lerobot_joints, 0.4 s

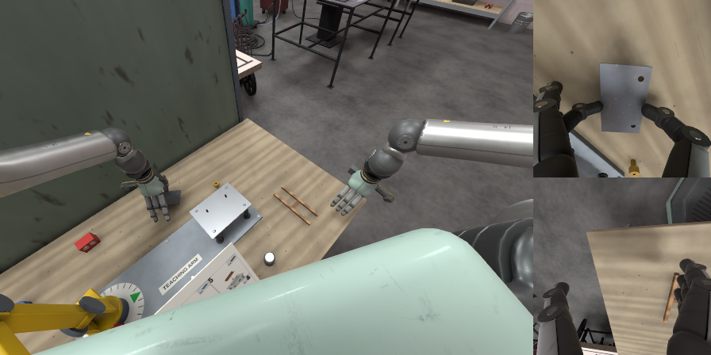R joints 99 84 -124 125 -64 -22 8, 376 -421 88, 15 -8 -99, -48 87 -14, 126, tips 0 -86 138, 23 85 140, 0 85 140, -23 84 140. L joints 86 33 -117 75 -60 4 -53, 585 261 26, 0 -1 -100, 99 -13 0, 51, tips 0 36 134, 23 -87 140, 0 -34 136, -23 -93 137. Torso joints 806. Base. Camera 124 -21 708, 54 -16 -83, -28 -96 0
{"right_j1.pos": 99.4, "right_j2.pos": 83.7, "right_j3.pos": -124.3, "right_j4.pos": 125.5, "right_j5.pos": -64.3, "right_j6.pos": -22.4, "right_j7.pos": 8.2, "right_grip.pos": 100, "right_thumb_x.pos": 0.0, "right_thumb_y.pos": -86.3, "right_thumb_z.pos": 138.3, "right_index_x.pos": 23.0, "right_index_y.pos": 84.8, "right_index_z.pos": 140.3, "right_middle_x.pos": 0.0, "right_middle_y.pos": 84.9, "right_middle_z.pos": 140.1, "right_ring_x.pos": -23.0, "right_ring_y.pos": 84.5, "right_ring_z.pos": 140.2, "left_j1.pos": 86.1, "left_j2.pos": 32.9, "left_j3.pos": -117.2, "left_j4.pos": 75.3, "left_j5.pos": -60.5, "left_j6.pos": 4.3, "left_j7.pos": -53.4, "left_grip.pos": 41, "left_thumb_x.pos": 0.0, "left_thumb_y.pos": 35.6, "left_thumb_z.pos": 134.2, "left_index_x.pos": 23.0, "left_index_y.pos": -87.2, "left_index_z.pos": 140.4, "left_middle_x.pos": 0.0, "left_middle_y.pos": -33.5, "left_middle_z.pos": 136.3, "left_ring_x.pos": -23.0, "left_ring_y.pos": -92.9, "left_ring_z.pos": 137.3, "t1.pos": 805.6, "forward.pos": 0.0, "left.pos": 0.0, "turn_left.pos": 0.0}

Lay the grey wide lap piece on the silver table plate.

{"right_j1.pos": 99.4, "right_j2.pos": 83.7, "right_j3.pos": -124.4, "right_j4.pos": 125.5, "right_j5.pos": -64.3, "right_j6.pos": -22.4, "right_j7.pos": 8.2, "right_grip.pos": 100, "right_thumb_x.pos": 0.0, "right_thumb_y.pos": -86.6, "right_thumb_z.pos": 138.2, "right_index_x.pos": 23.0, "right_index_y.pos": 85.2, "right_index_z.pos": 140.0, "right_middle_x.pos": 0.0, "right_middle_y.pos": 84.8, "right_middle_z.pos": 140.1, "right_ring_x.pos": -23.0, "right_ring_y.pos": 85.1, "right_ring_z.pos": 140.4, "left_j1.pos": 87.6, "left_j2.pos": 33.7, "left_j3.pos": -116.7, "left_j4.pos": 76.9, "left_j5.pos": -62.0, "left_j6.pos": 4.5, "left_j7.pos": -52.8, "left_grip.pos": 29, "left_thumb_x.pos": 0.0, "left_thumb_y.pos": 19.1, "left_thumb_z.pos": 127.7, "left_index_x.pos": 23.0, "left_index_y.pos": -83.9, "left_index_z.pos": 141.8, "left_middle_x.pos": 0.0, "left_middle_y.pos": -8.5, "left_middle_z.pos": 126.2, "left_ring_x.pos": -23.0, "left_ring_y.pos": -91.0, "left_ring_z.pos": 138.2, "t1.pos": 805.6, "forward.pos": 0.0, "left.pos": 0.0, "turn_left.pos": 0.0}
